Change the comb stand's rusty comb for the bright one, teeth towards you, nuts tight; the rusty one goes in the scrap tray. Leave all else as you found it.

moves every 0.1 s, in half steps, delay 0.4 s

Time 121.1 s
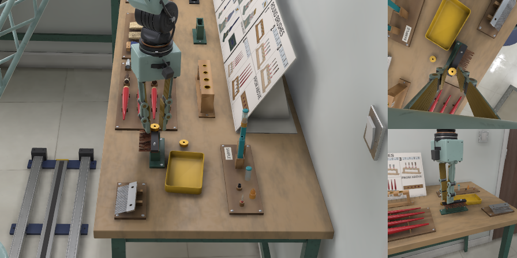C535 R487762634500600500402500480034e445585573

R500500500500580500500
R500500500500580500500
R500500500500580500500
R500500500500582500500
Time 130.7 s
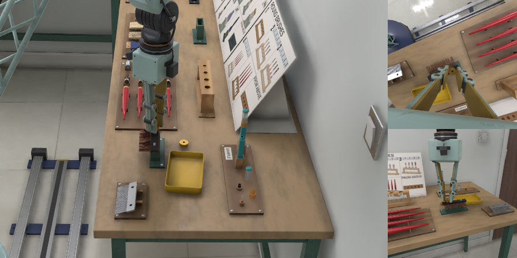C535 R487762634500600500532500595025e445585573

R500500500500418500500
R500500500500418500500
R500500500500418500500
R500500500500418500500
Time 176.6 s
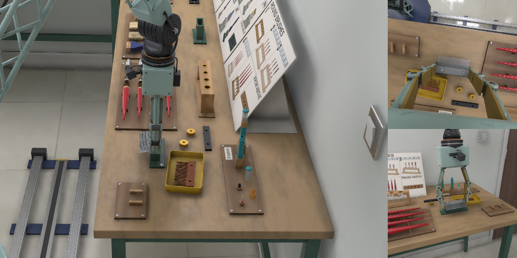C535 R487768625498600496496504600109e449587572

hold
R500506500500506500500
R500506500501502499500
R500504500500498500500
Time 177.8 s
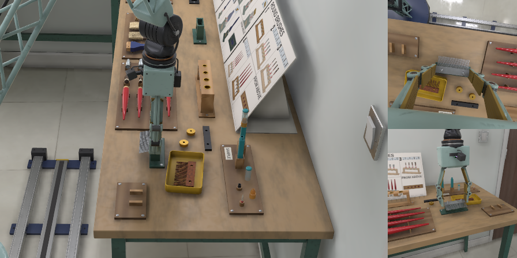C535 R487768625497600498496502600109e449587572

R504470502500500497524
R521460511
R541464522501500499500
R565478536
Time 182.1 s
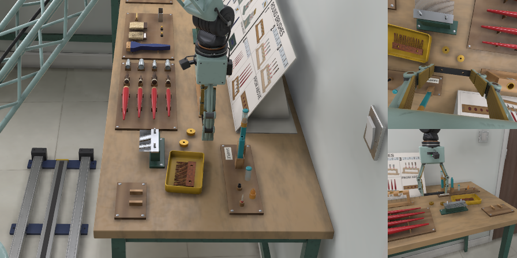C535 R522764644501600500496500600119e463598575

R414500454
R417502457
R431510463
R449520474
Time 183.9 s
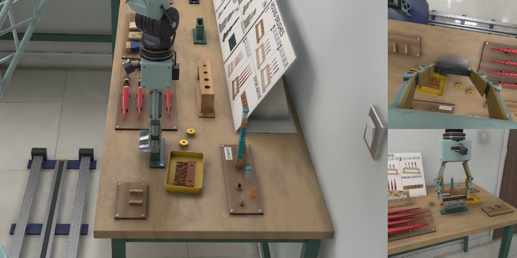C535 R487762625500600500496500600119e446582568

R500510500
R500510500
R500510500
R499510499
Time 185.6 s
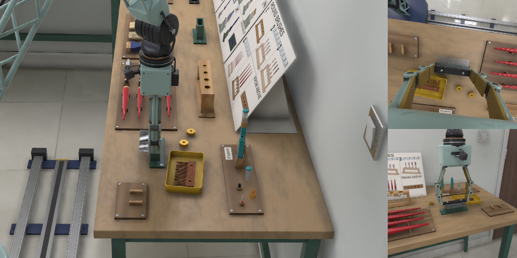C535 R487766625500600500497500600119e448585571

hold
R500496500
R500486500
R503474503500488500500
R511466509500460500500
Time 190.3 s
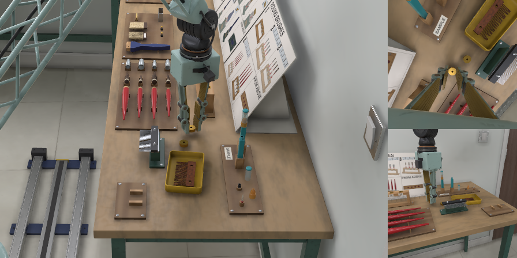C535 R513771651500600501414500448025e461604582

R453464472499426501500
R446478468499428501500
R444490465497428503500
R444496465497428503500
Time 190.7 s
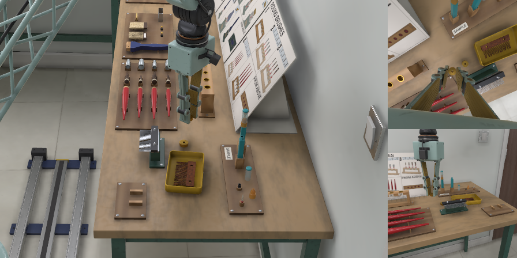C535 R509760648501600501454501411025e455594577

R445500466497428503500
R449502468499428501500
R460510474499426501500
R471516483499432501500
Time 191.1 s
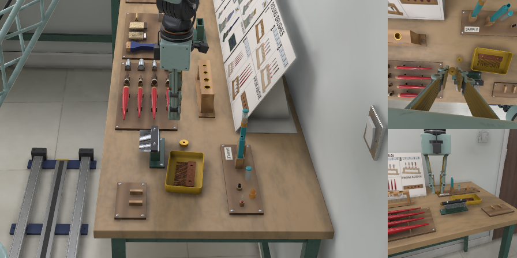C535 R498756641501600501508501400025e448586572

R488516492497458503500
R497508497
R500506500
R500506500
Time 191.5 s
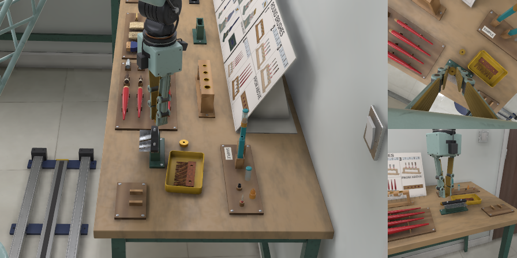C535 R488757634501600501559500419025e444583571

hold
hold
hold
R500502500
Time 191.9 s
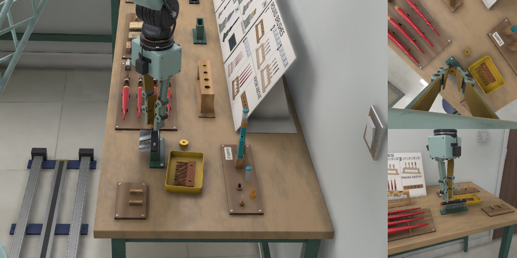C535 R486759634500600500568500427025e445584572

R500504500
R500506500
R500506500
R500506500
R500506500
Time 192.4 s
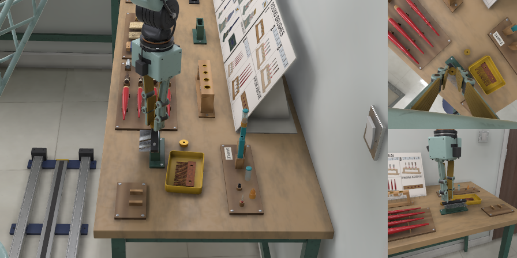C535 R487760634500600500568500426025e445584572

hold
hold
R500502500501534499500
R500502500501568499500
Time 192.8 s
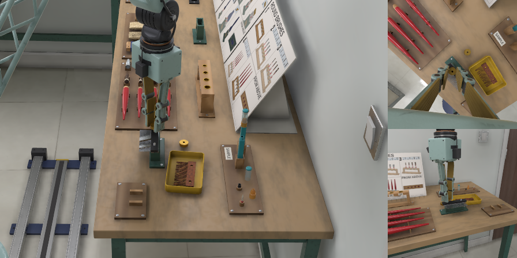C535 R487761634500600500568500426025e445585573

R500502500500582500500
R500502500500582503500
R500502500501582501500
R500502500500582500500
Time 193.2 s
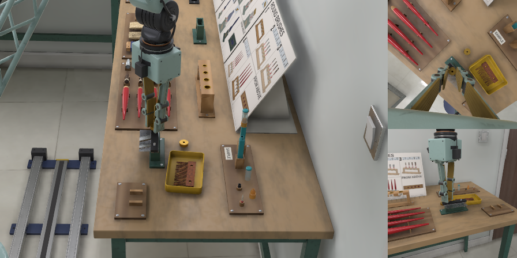C535 R487761634500600500554500416025e445585572

R500502500499582499500
R500502500500582500500
R500502500500582500500
R500502500500582500500
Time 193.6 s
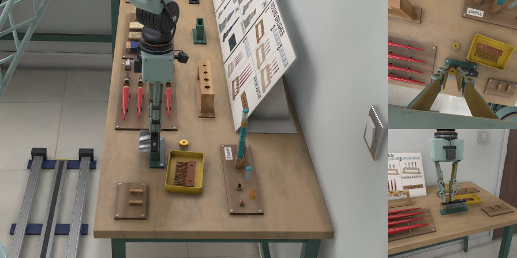C535 R487761634500600500495500400025e445585572

R500502500500584500500
R500502500500582500500
R500502500500582500500
R500502500500582500500
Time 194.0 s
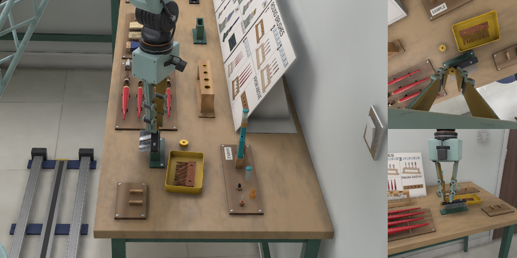C535 R487761634500600500438500422025e445585572

R500502500500582500500
R500502500500582500500
R500502500500582500500
R500502500500582500500
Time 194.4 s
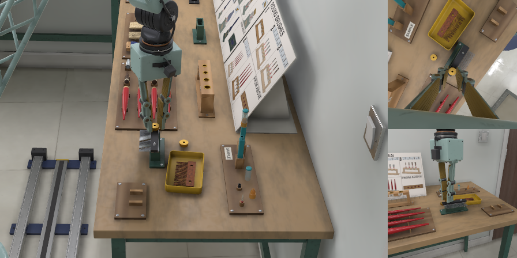C535 R487761634500600500404500473025e445585572

R500502500500582500500
R501502501500582500500
R500502500500582500500
R500502500500584500500
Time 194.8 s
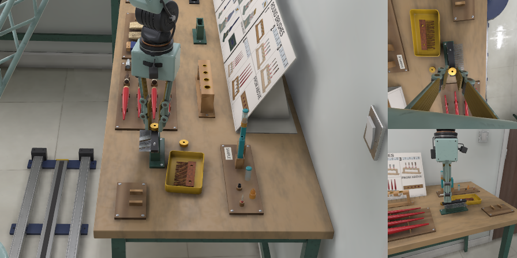C535 R487761634500600500406500534025e445585572

R500502500500582500500
R500502500500582500500
R500502500500582500500
R500502500500582500500
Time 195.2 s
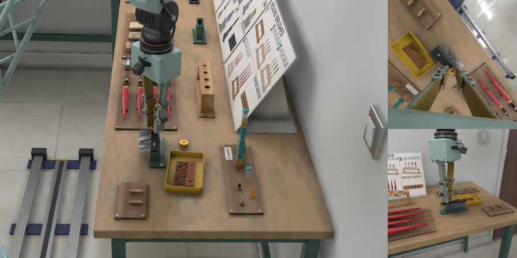C535 R487761634500600500443500582025e445585573

R500502500500584500500
R500502500500584500500
R500502500500582500500
R500502500500582500500
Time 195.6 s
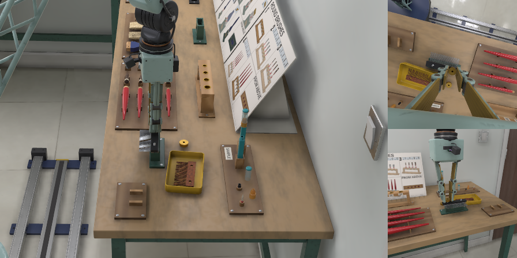C535 R486761634500600500501500600025e445585572

R500502500500582500500
R500502500500582500500
R500502500500582500500
R500502500500582500500
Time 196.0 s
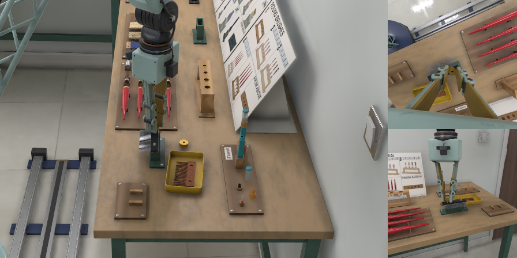C535 R486761634500600500560500580025e445585573

R500502500500582500500
R500502500500582500500
R500502500500582500500
R500502500500564500500
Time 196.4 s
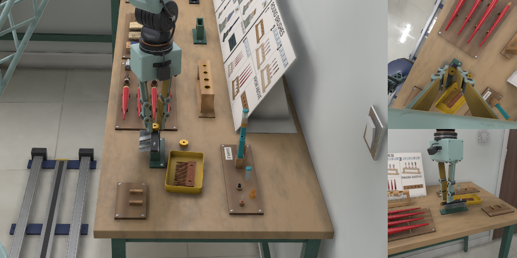C535 R487761634500600500595500530025e445585573

R500502500500530500500
R500502500500508500500
hold
hold
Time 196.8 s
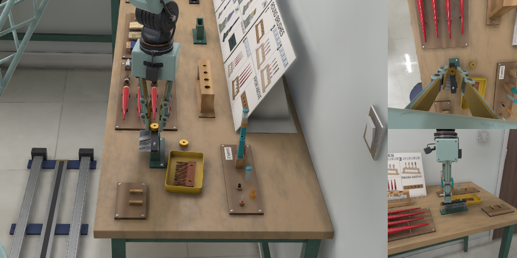C535 R487762634500600500596500471025e445585573

R500502500500494500510
R500500500500486500509
R500500500500460500500
R500500500500432500500
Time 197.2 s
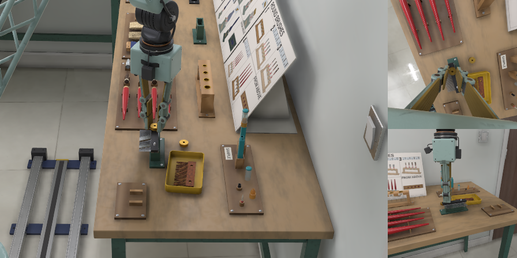C535 R487762634500600500593500463025e445585573

R500500500500420500500
R500500500500418500500
R500500500500420500500
R500500500500420500500
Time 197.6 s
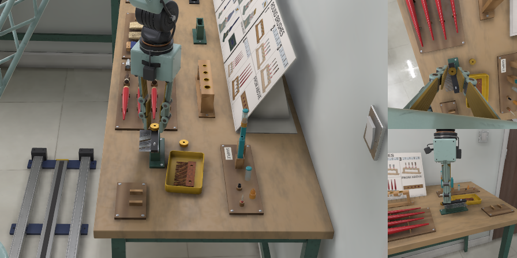C535 R487762634500600500599500483034e445585573

R500500500500418500500
R500500500500418500500
R500500500500420500500
R500500500500420500500
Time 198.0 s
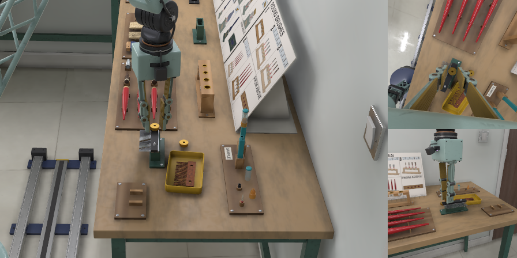C535 R487762634500600500590500543034e445585573

R500500500500418500500
R500500500500418500500
R500500500500420500500
R500500500500420500500
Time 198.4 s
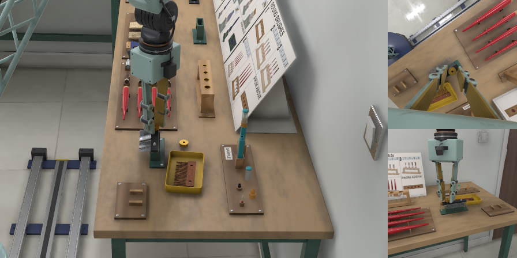C535 R487762634500600500549500587034e445585573

R500500500500420500500
R500500500500420500500
R500500500500420500500
R500500500500418500500
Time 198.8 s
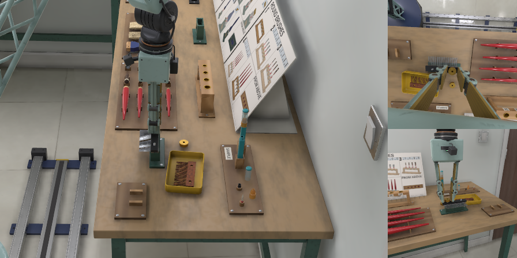C535 R486762634500600500490500599034e445585572

R500500500500418500500
R500500500500420500500
R500500500500420500500
R500500500500418500500
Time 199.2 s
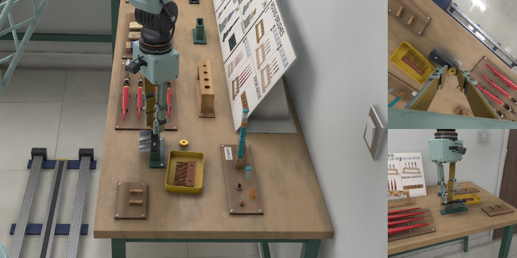C535 R486762634500600500435500576034e445585572

R500502500499418499500
R500502500499420499500
R500500500500420500500
R501498499500420500500
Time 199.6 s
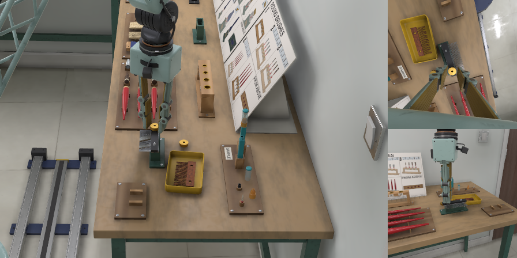C535 R486761634500600500403500524034e445585572

R500500500500420500500
R500500500500420500500
R500500500500418500500
R500500500500418500500
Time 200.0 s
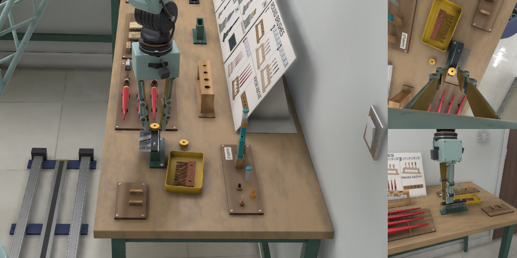C535 R487762634500600500407500464034e445585572

R500500500500420500500
R500500500500426500480
R500500500500452500500
R500500500500488500500
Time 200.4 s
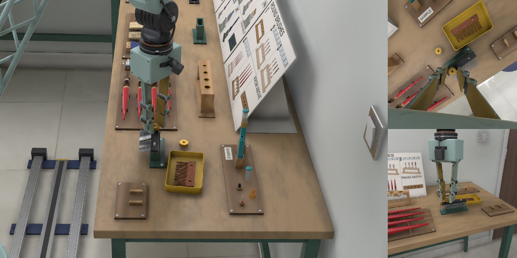C535 R487762634500600500444500417034e445585572

R500500500500532500500
R500500500500566500500
R500500500500582500500
R500500500500584500500
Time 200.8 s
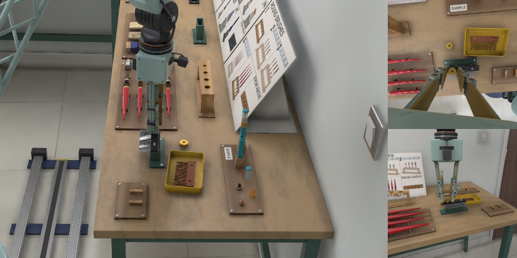C535 R487762634500600500485500401026e445585572

R500500500500582500500
R500500500500582500500
R500500500500582500500
R500500500500582500500
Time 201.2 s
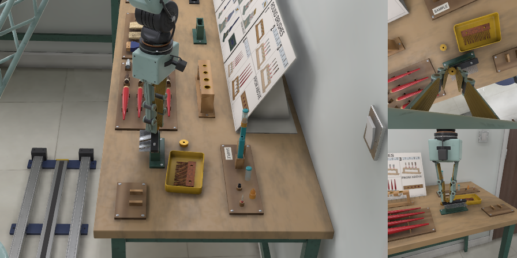C535 R487762634500600500441500419025e445585573

R500500500500582500500
R500500500500582500500
R500500500500582500500
R500500500500582500500
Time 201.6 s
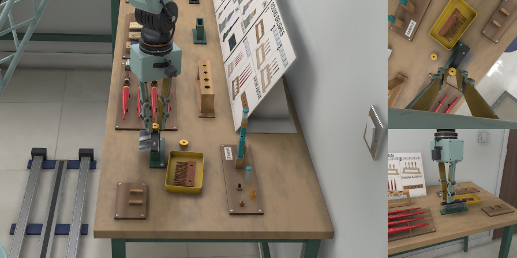C535 R487762634500600500405500469025e445585573

R500500500500582500500
R500500500500582500500
R500500500500582500500
R500500500500582500500
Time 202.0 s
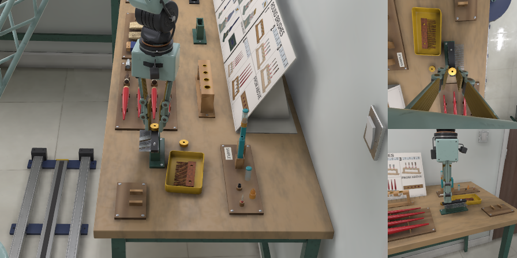C535 R487762634500600500405500530025e445585573

R500500500500582500500
R500500500500582500500
R500500500500582500500
R500500500500582500500
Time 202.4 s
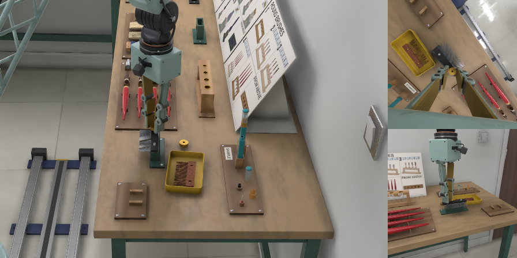C535 R487762634500600500440500580025e445585573

R500500500500582500500
R500500500500582500500
R500500500500582500500
R500500500500582500500
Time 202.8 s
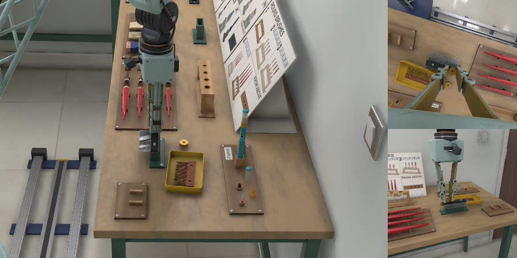C535 R487762634500600500497500600025e445585573

R500500500500582500500
R500500500500582500500
R500500500500582500500
R500500500500582500500
